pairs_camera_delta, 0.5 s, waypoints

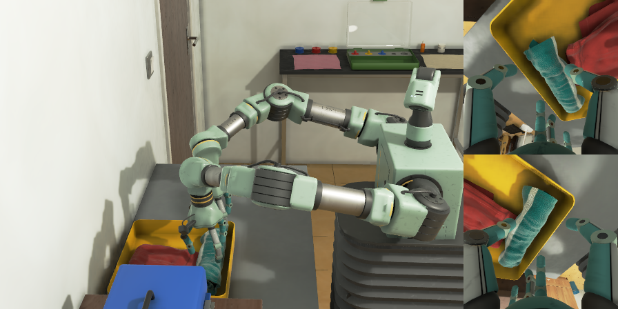R -44 192 1788, 12 89 43, 99 -7 -14, 91, tips 0 -53 146, 47 27 146, -46 27 147. L -59 259 1654, 12 89 43, -99 7 14, 86, tips 0 52 147, 44 -25 147, -44 -26 147. Base. Camera 1891, -2 -89 -45

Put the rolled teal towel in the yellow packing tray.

R: position x=+2 y=-11 z=-6 grip=+5 thumb thumb_x=+0 thumb_y=-5 thumb_z=+0 index index_x=+3 index_y=+2 index_z=+0 middle middle_x=-4 middle_y=+2 middle_z=+0 | L: position x=+2 y=-10 z=-5 rotation rx=+0.0 ry=+0.0 rz=+0.0 grip=+5 thumb thumb_x=+0 thumb_y=+4 thumb_z=+0 index index_x=+4 index_y=-2 index_z=+0 middle middle_x=-4 middle_y=-2 middle_z=+0 | base forward=+0 left=+0 turn_left=+0.0
